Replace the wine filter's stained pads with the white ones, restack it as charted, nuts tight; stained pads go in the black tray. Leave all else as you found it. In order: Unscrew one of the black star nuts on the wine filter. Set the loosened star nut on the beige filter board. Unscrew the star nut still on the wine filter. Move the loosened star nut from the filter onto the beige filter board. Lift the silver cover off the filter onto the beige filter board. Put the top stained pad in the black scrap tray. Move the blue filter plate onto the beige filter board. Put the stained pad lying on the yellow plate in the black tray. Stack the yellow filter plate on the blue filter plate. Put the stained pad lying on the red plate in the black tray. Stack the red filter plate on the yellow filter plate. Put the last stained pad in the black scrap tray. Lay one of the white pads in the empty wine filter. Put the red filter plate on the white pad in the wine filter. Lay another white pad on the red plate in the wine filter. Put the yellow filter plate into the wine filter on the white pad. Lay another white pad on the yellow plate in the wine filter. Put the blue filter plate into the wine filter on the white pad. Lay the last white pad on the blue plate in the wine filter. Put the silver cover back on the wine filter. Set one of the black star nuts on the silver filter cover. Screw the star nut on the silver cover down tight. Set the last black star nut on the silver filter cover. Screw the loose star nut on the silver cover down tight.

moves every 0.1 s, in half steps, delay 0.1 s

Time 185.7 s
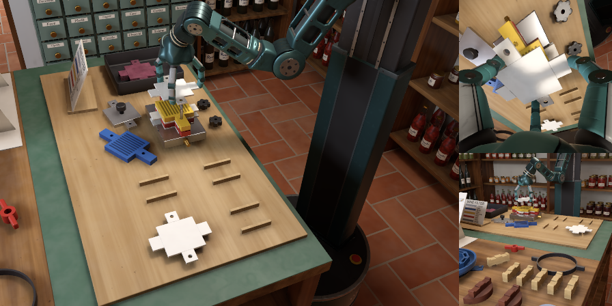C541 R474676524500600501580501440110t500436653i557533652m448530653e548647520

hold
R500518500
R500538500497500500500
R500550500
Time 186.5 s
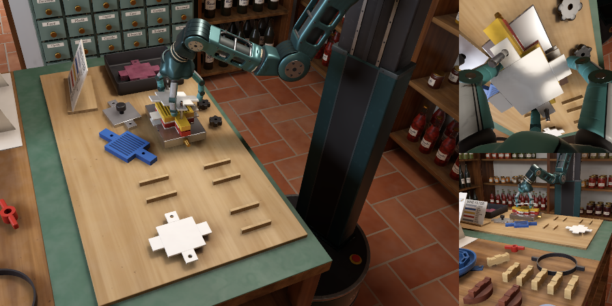C541 R474688524500600500580500441104t500437653i555532652m454526653e551648521

Rt500488499i510506500m479512500
Rt500494499m481511498
Rt500497500i503502500m493504499
Rt500499500m499500500
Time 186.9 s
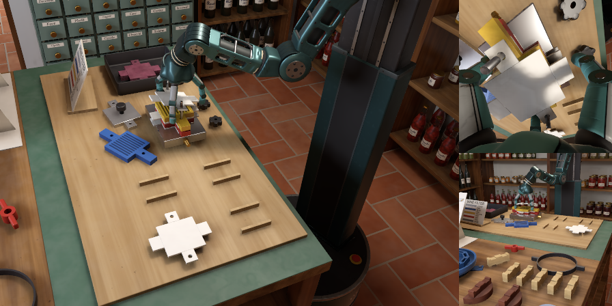C541 R474690524500600500580500441134t500424653i565537653m434538653e552649521

Rt500501500m502499500
Rt500501500i500500499m502499500
Rt500501500
R497502500
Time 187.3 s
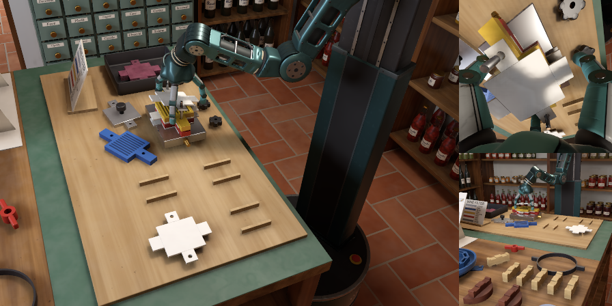C541 R475690524500600500580500441135t500424653i565538653m434538652e552649521

R497502500
hold
hold
R500470500
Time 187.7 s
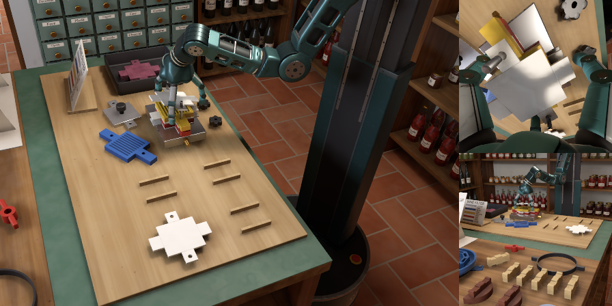C541 R474690524500600500580500441135t500425653i566538652m434538652e552649521

R500442500t500502500i497498500m503498500
R500438500t500504500i495497500m505497500
R500450500t500504500i495497500
R496466499500498500500t500503500i496498500m504498500
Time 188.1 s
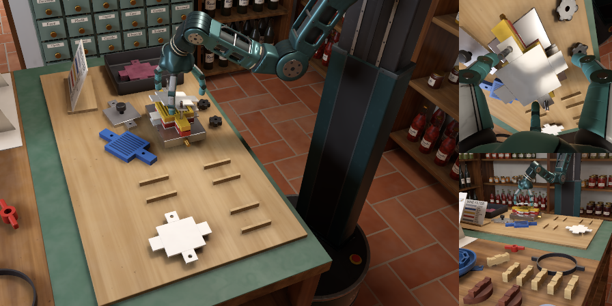C541 R474681524500600500580500441129t500427653i563536652m437536652e550648521

R493478498500496500500t500502500
R494490500t500502500
Rt500499500i497498501m503498501
R500500500t500504500i492495501m508495501
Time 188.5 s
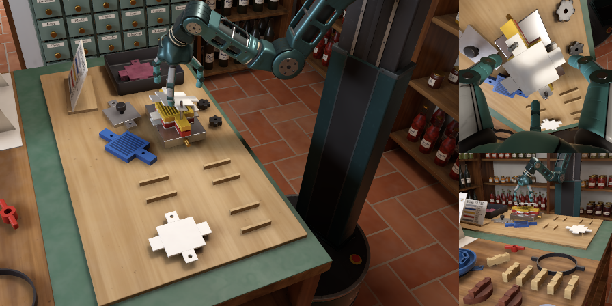C541 R473676524500600500581500442122t500430653i560534652m440534652e547646521

Ri498499500m502499500
Rt500509500i495497500m505497500
Rt500510500i492496500m508496500
Rt500509500i490494500m509495500
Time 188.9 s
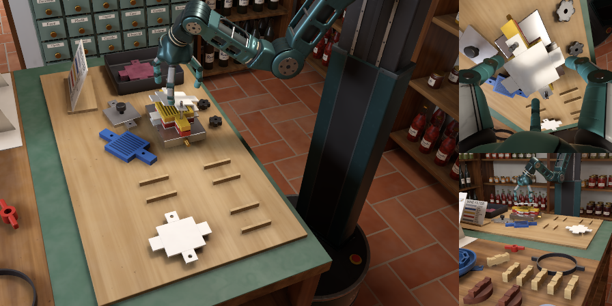C541 R473676524500600500581500442111t500435653i555532653m445532653e547646521

Rt500507500i490494500m509495500
Rt500506500i492495500m509495500
Rt500506500i496498500m504498500
Rt500506500i497498500m504498500
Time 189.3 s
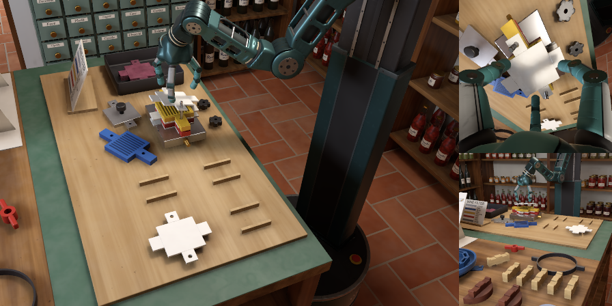C541 R473676524500600500581500442087t500446653i543525653m456525653e547646521

hold
Rt500501500i499500500m501500500
Rt500504499i494497499m506497499
Rt500502500i499500500m501499500
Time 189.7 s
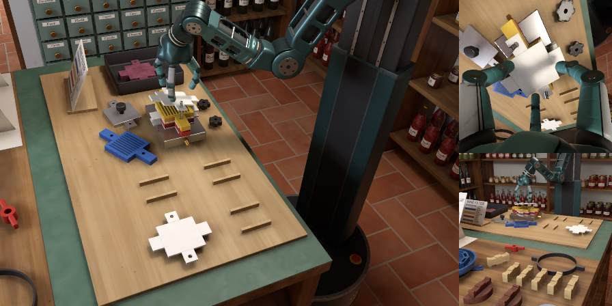C541 R473676524500600500581500442079t500451653i541523653m459524653e547646521

Rt500503499i496498499m504498499
R500508500t500501500i502501500m498501500
R500518500
R500522500
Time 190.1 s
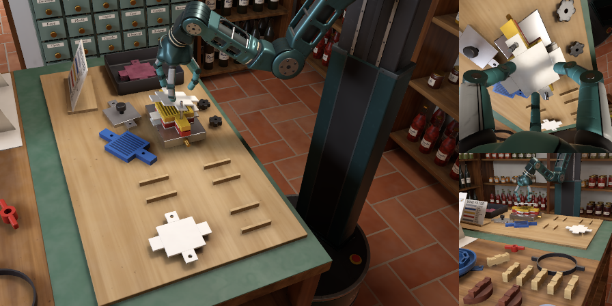C541 R473677524500600500581500442073t500454652i538522652m462522652e547646521

R500520500
R500518500
R500516500
R500514500
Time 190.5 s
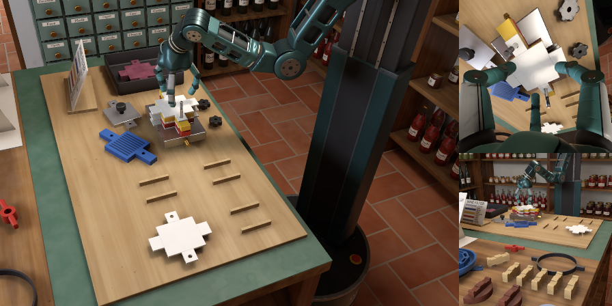C541 R473681524500600500581500442075t500454652i540523652m460523652e549647521

R500510500
R500506500
hold
hold
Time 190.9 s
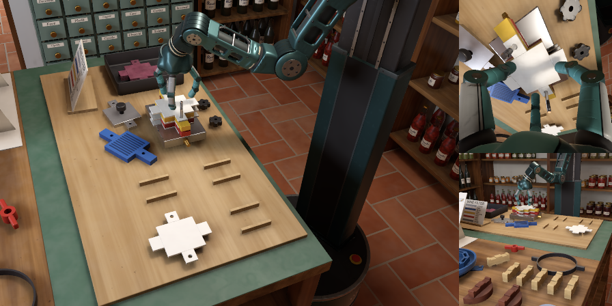C541 R473683524500600500581500442075t500454652i540523652m460523652e549647521

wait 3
R503500500
hold
R501500499
hold
hold
R483488486500492500500t500497500i503502500m497501500
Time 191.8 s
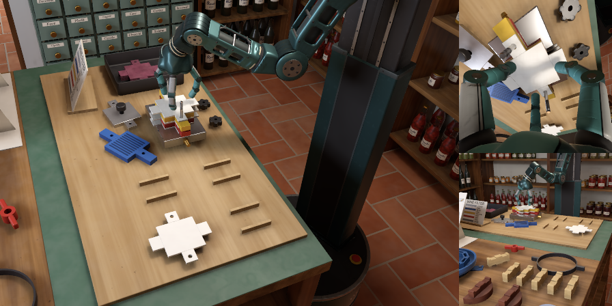C541 R473683524500600500581500442075t500454652i540523652m460523652e550648521

R464478468500484500500t500491500i508504500m493504500
R444482451500474500500t500486500i512507500m488507500
R432492441500468500500t500483500i515508500m485508500
R426498435500466500500t500485500i514508500m486508500
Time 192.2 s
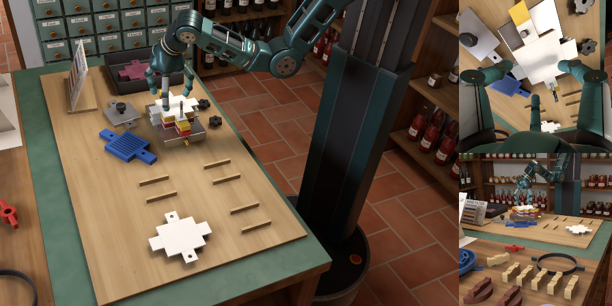C541 R467680518500600500587500451091t500446652i546527652m454527653e543644519

R425504434500466500500
R426506435499466501500
R429508438499466501500
R443506450499472501500
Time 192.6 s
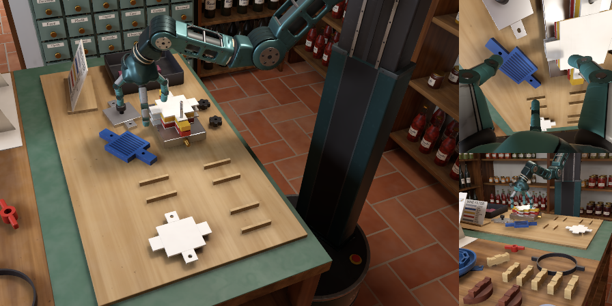C541 R450681504501600500597499475121t500431652i560534652m441534653e530635513

R460506464499480501500
R479504481500490503500
hold
R500498500
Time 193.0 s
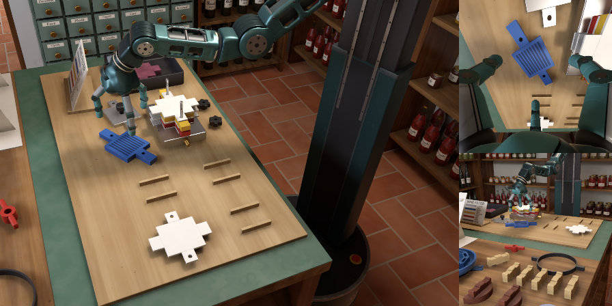C541 R441682496501600501600499491122t500431652i560535652m440534653e523626510

hold
hold
R500510500e500510500
R500528500e499526501
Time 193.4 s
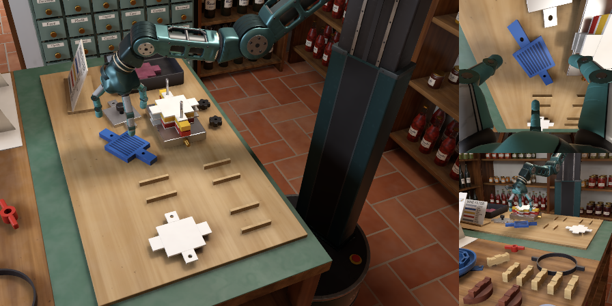C541 R441682496500600500600500490122t500431652i560535652m440534653e523627510

R500542500e500538500
R500550500e499542501
R500550500e500542500
R500544500e500540500
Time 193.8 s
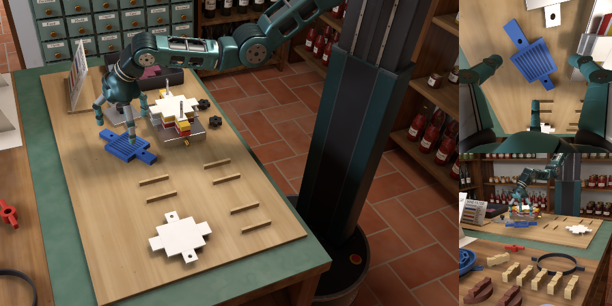C541 R441690496500600500600500490122t500431652i560535652m440534653e523634510

R500530500e499540501
Re499528501
hold
hold
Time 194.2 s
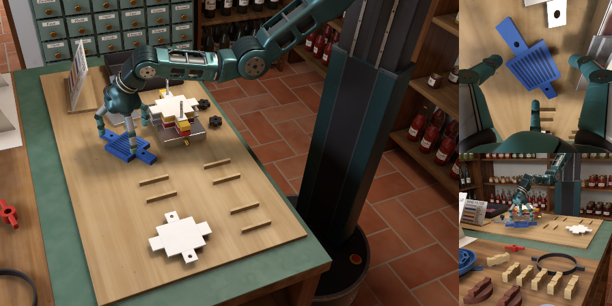C541 R441697496500600500600500490122t500431652i560535652m440534653e523642510

hold
R500502500
R500506500
R500522500
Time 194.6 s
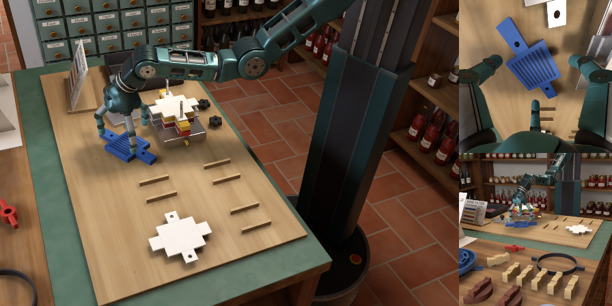C541 R441697496500600500600500490122t500431652i560535652m440534653e523642510

R500538500500498500500t500507500i497499500m502499500
R500542500t500512500i493496500m507496500
R499538499t500514500i489494500m510494500
R499522499t500508500i489494500m510494500
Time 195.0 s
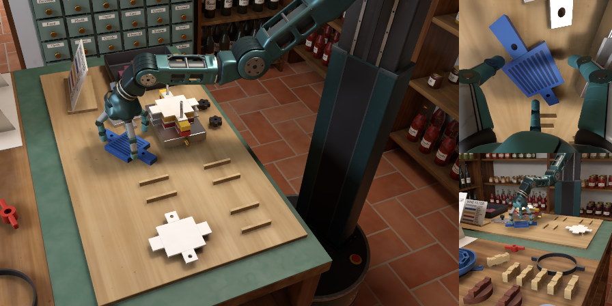C541 R441703496500600501600500491114t500437652i557533652m443533653e523641510

R501508499t500492500i489494500m499500500
Rt500494500i497498500m504498500
Rt500504501i491495500m512493500
Rt500519499i481489497m525486497
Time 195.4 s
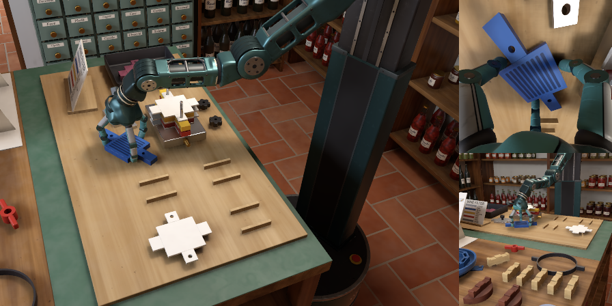C541 R441706495500600500600500491102t500437653i546526652m447531653e522641510

Rt500520499i479488496m525486497
hold
hold
R501478501
R501452501
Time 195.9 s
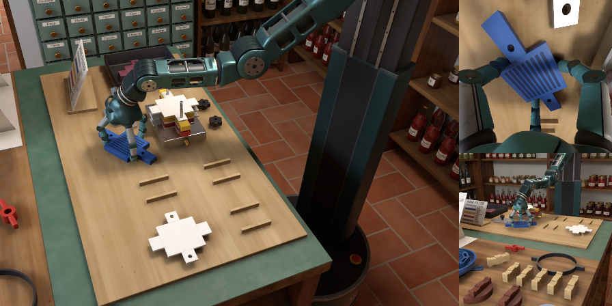C541 R441706495500600500600500491094t500440653i543525652m451528652e522641510

R507426507500504500500
R517410514499508499500
R529406525499514499500
R539412535500518500500
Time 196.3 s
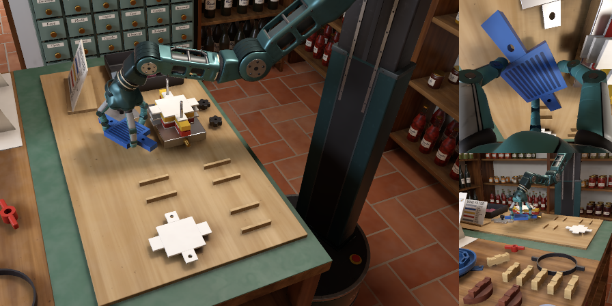C541 R443692497500600500599500488094t500440653i543525652m451528652e524643510

R549422545501524499500
R557432550501528499500
R564444558500532497500
R570458563500534497500
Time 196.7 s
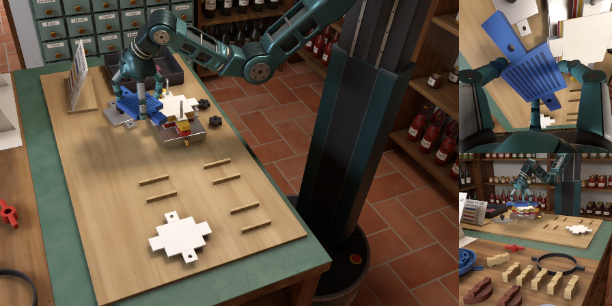C541 R452675506499600500596501472094t500440653i543525652m451528652e528647513

R571474565501536499500
R568488562501534499500
R554506548500526497500
R533518532500518497500
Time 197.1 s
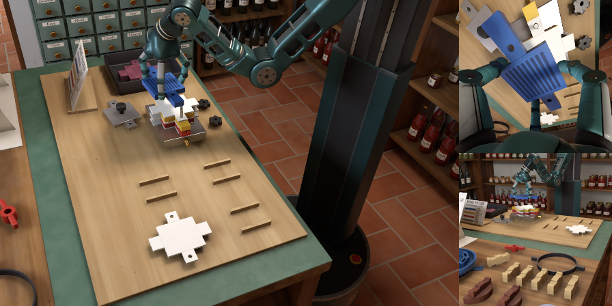C541 R467669519499600500586501449094t500440653i543525652m451528652e534653518

R517516514
R504506504
hold
hold
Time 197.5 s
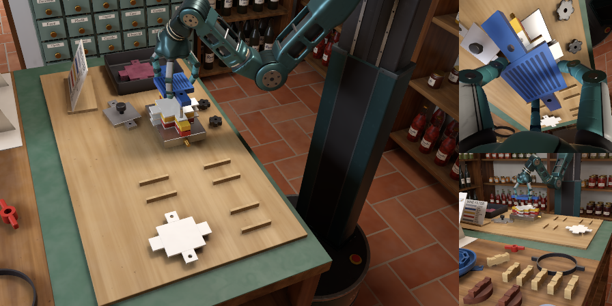C541 R472671523500600500582500442094t500440653i543525652m451528652e537655519

R501504499500502500500
R501510499
R501514499500502500500
R500512500
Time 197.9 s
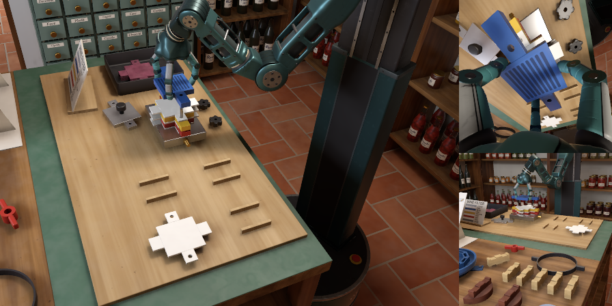C541 R472673523500600500581500442094t500440653i543525652m451528652e538656519

R500508500
hold
hold
hold
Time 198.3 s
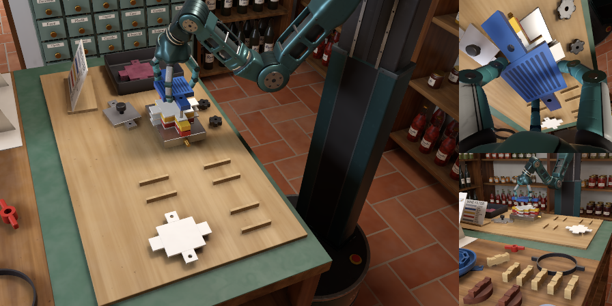C541 R472674523500600500581500441094t500440653i543525652m451528652e538656519

R501516499
R501534499
R500544500
R500544500501500501500t500513499i486492497m518490498
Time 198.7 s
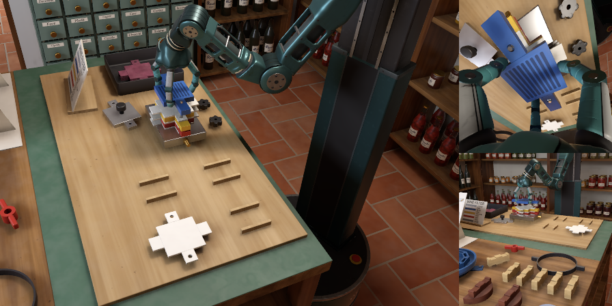C541 R472679523500600500581500441094t500440653i543525652m451528652e540657519

R500538500t500505500i495497500m506496500
R500526500t500499500i501500500m499500500
R500514500t500499500i501501500m499501500
Rt500498500i502501500m499501500
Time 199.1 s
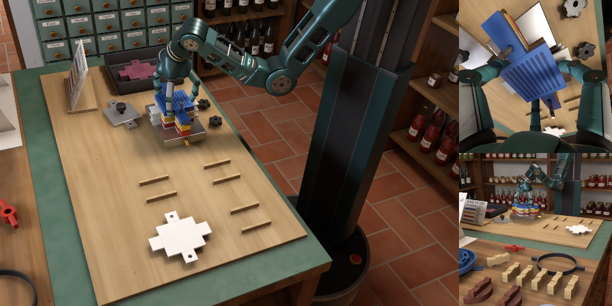C541 R472687523500600500581500441097t500438652i544525653m450529652e544660520

Rt500498500i502501500m499501500
R500500500t500495500i506503500m496503500
Rt500491500i514508500m491505500
Rt500493500i514508500
Rt500498500
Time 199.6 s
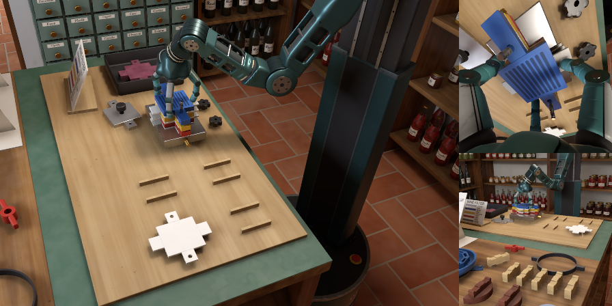C541 R472687523500600500581500441110t500432653i550529653m445532653e544660520

hold
hold
R500474500
R500450494t500494500i505503500m495503500
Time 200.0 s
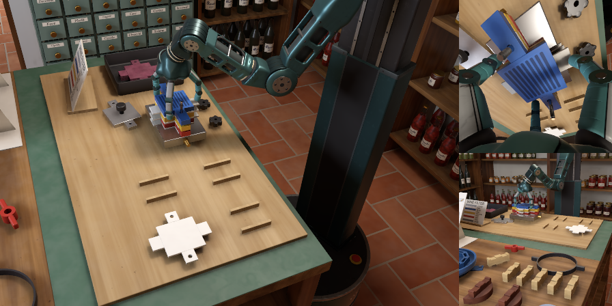C541 R472687523500600500581500441122t500431653i560535653m440534653e544660520

R503446469
R510454438
R513462413m498501500
R514470400
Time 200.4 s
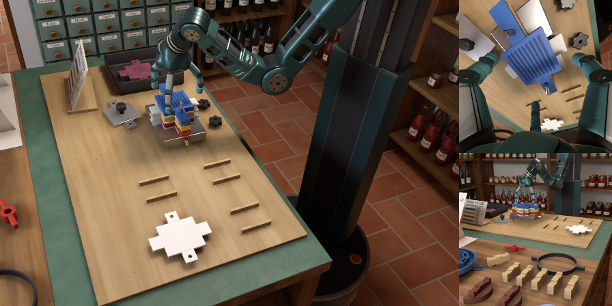C541 R473676516500600500581501441133t500425653i564537653m436537653e540657516

R516476393
R516478393
R513480393
R513482393
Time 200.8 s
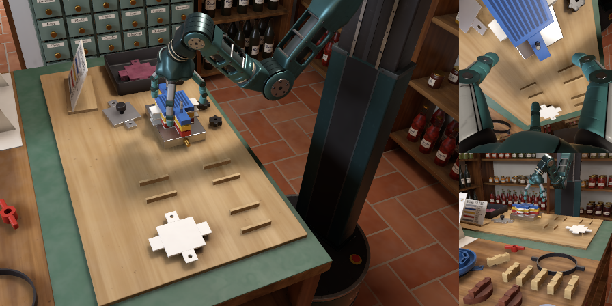C541 R476671494500600501581501441134t500424653i565537653m435538653e538653505

R516484393
R516486393
R515486391
R515486391
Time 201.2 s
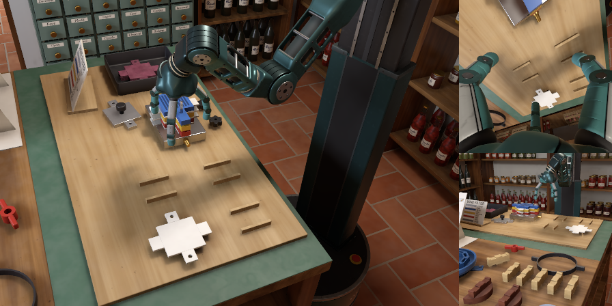C541 R479667471500600501581501441134t500424653i565537653m435538653e538648491

R516486393
R516488393
R515488391
R515488391
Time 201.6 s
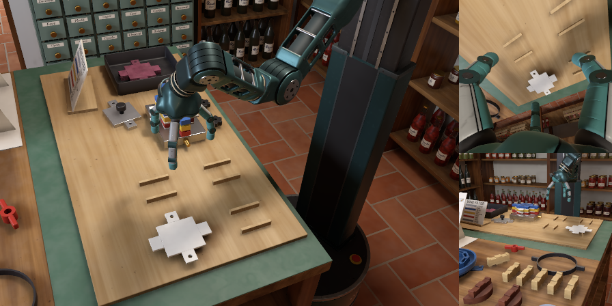C541 R483664447500600501581501441134t500424653i565537653m435538653e538638478

R516488393
R514490397
R511494417
R508496439
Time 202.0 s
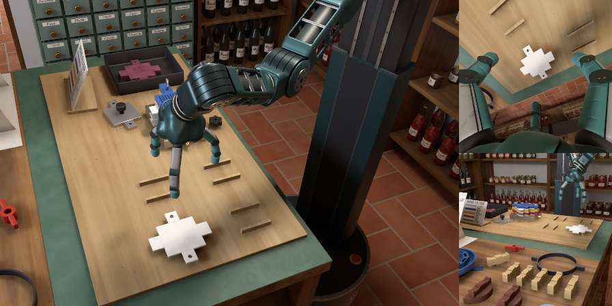C541 R486662424500600501581501441134t500424653i565537653m435538653e538623464

R503498469
R502498490
hold
hold
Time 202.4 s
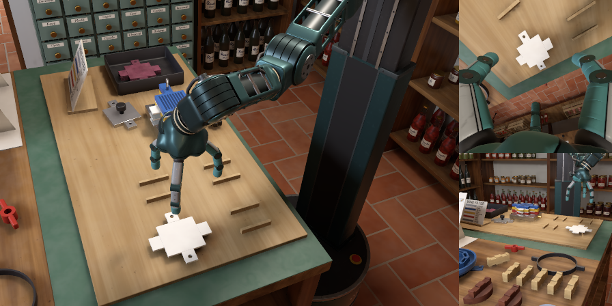C541 R487661416500600501581501441134t500424653i565537653m435538653e539613459

hold
hold
R500504500
R500512500e499512501
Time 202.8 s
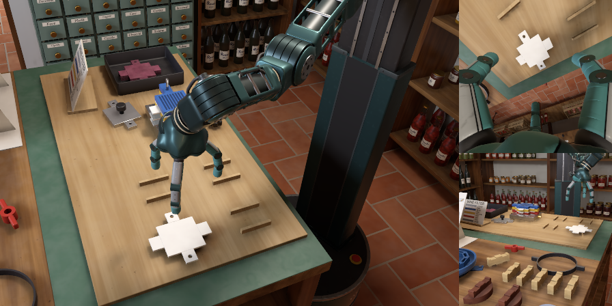C541 R487661416500600500581501441134t500424653i565537653m435538653e539613459

R499526501e499526501
R500538500e499536501
R500548500e500540500
R500546500e500540500
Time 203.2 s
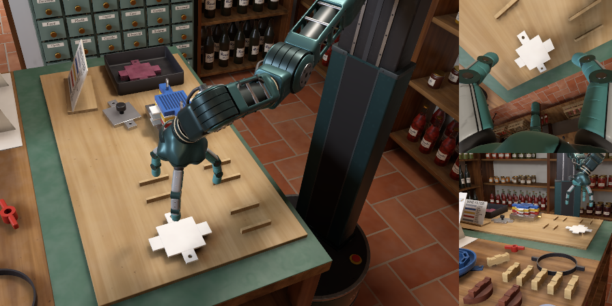C541 R487668416500600500581500441134t500424653i565537653m435538653e539618459

R500540500e500538500
R500534500e499536499
R500536500e499538499
R500538500e500540500
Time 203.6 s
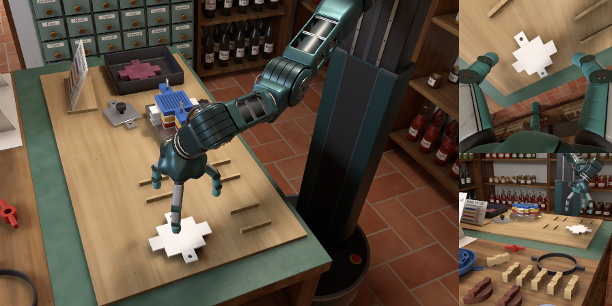C541 R487677416500600500581500441134t500424653i565537653m435538653e539627459

R500540500e500540500
R500540500e500538500
R501536501e500538500
R501534501e500536500
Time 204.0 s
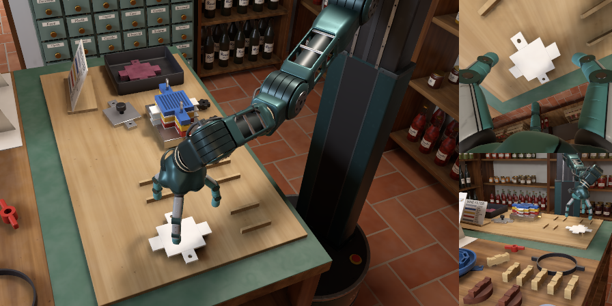C541 R487686416500600500581500441134t500424653i565537653m435538653e539635459

R500532500e499534499
R500536500e499536499
R500536500e499536499
R500530500e499534499
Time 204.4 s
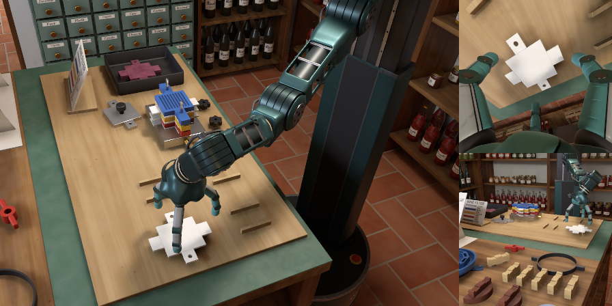C541 R487693416500600500581500441134t500424653i565537653m435538653e539643459

R500516500e499526499
Re499512499
hold
hold
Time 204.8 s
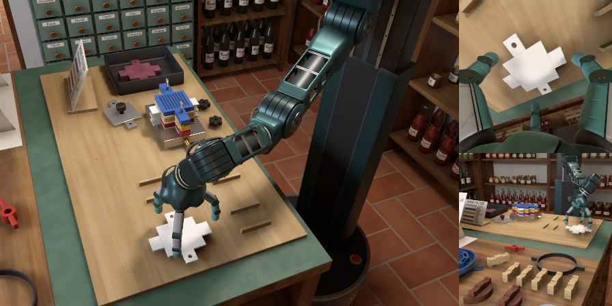C541 R487696416500600500581500441134t500424653i565537653m435538653e539649459

hold
hold
hold
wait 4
R501518501
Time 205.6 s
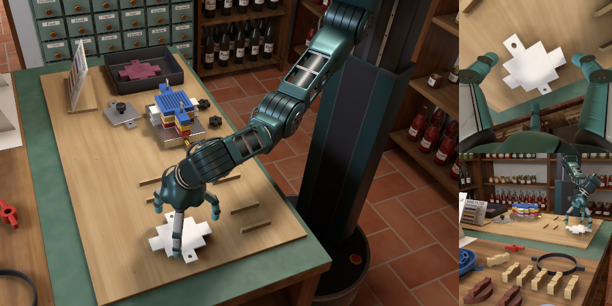C541 R487696416500600500581500441134t500424653i565537653m435538653e539648459

R503534503499498499500
R503540503
R500534503t500504500i498499500m502499500
R501524501t500510500i493496500m507496500
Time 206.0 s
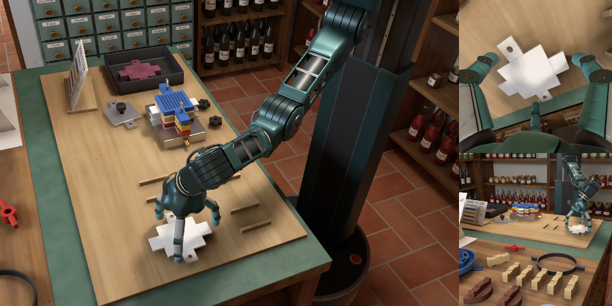C541 R487703416500600500581500442134t500425653i565537653m435538653e539651460

R500512500t500513500i490494500m510494500
Ri490494500m510494500
Rt500505500i490494500m510494500
Rt500494500i497499500m502499500
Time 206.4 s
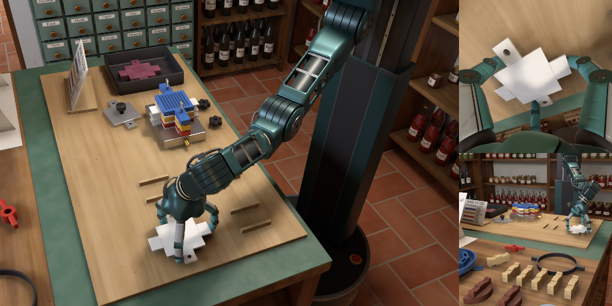C541 R487705416500600500581500442114t500436653i557533652m444532652e539652460

Rt500498501i492495501m505497501
Rt500504501i487492501m510494501
Rt500507501i485492501m513492501
hold
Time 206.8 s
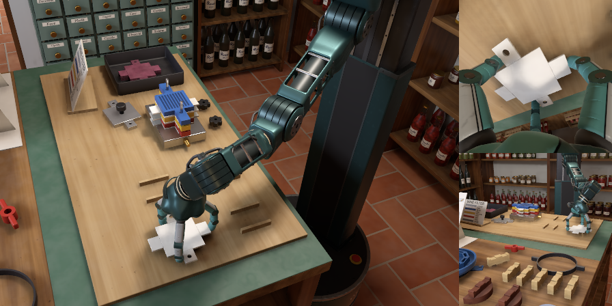C541 R487705416500600500581500442113t500434653i556533652m445532653e539652460

hold
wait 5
R500496500
R500486500e499486499
R500472500e499470499
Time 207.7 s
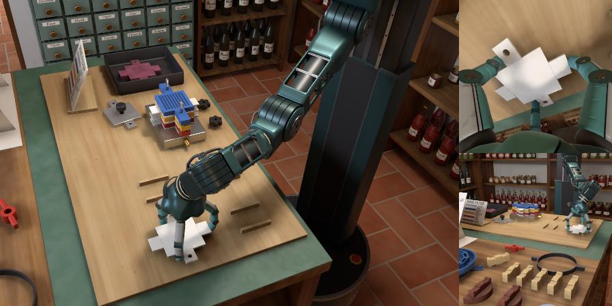C541 R487705416500600500581500442111t500436653i557533652m447531653e539652460

R501458501e500458500
R501448501e500452500
R500444500e500450497
R500450500e499452499
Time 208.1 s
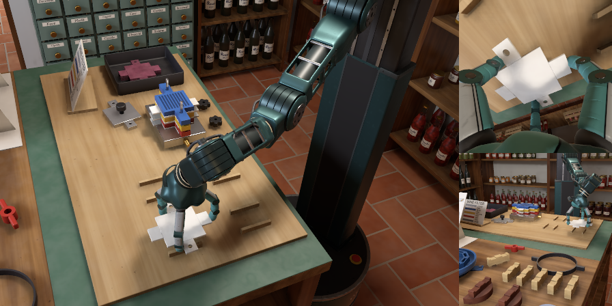C541 R487695416500600500581500442111t500436653i557533652m447531653e539644460

R500452500e499454499
R500456500e500454500
R500456500e500454500
R501456501e500454500
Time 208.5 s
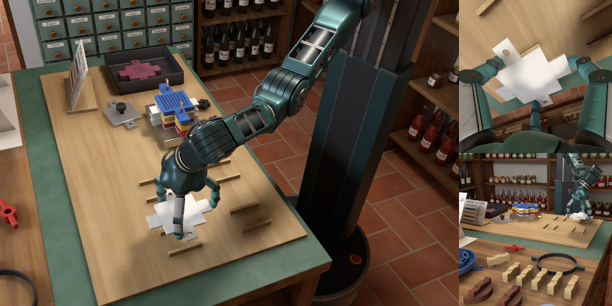C541 R487684416500600500581500442111t500436653i557533652m447531653e539634460

R501462501e500456500
R500476500e500464500
Re499484499
hold
